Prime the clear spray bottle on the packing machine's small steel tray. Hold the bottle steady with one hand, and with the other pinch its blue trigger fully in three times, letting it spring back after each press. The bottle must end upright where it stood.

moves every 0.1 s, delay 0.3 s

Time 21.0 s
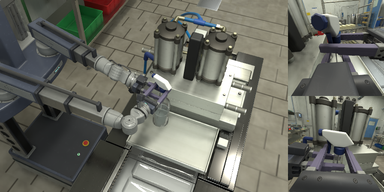C550 R524717448559498581581500441053e464718407 L526729440588517456455500411033e451718483

hold
hold
R501500500500500500510
R500500501
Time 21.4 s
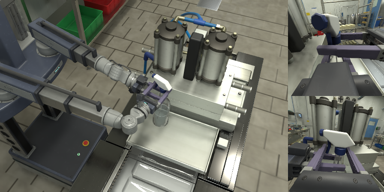C550 R524717448558498581581500442062e464718408 L526729440588517456455500411033e451718483

R498500502500500500514
R496499503
R495499503499500499504
hold
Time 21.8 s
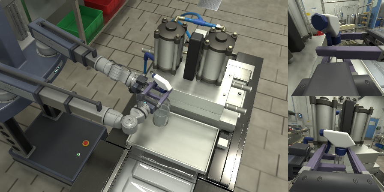C550 R523717448558498581581501442076e464718408 L526729440588517456455500411033e451718483

R499499500500500500484
R501499499
R503499498500500500474
R504499497
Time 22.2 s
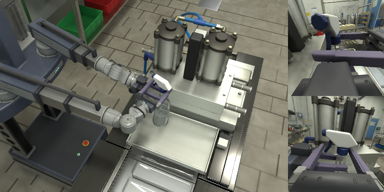C550 R522717449558498581581500442079e463718409 L526729440588517456455500411033e451718483

R504499497
R502499499500500500493
hold
R500499500500501500490
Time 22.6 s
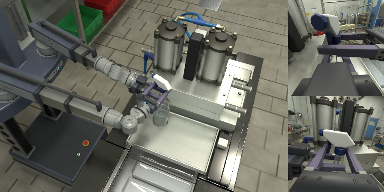C550 R524717448558498582582500442056e465718407 L526729440588517456455500411033e451718483

R500499500500501500490
R499499501500500500508
hold
hold
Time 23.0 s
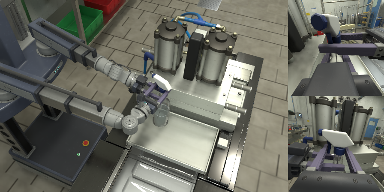C550 R524717448558498581581500442053e465718407 L526729440588517455455500411033e451718483

R500499500
R501499499500501500510
R499499500
R497500502500500500505
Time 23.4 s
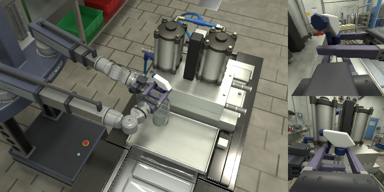C550 R524717448558498581582500442062e465718408 L526729440588517456455500411033e451718483

R495500503
R495499503500500499504
hold
R499499501500500500484
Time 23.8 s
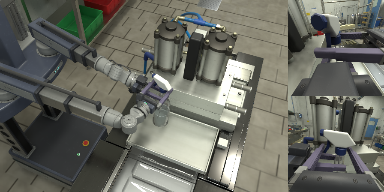C550 R523717449558498581581501442077e463718408 L526729440588517456455500411033e451718483

R501499499500500500500
R503499498500500500473
R504499497
R504499497500500500477
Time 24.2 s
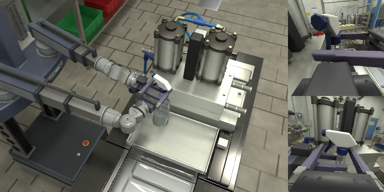C550 R522717449558498581581500442074e463718409 L526729440588517456455500411033e451718483

hold
R500499500
hold
R500499501500500500508
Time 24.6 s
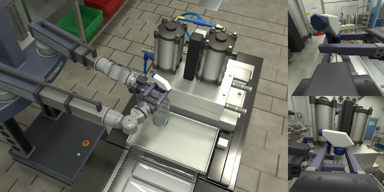C550 R524717448558498581581500442053e465718407 L526729440588517456455500411033e451718483

hold
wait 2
R501500499500500500510
R499500500
R497500502499500499505
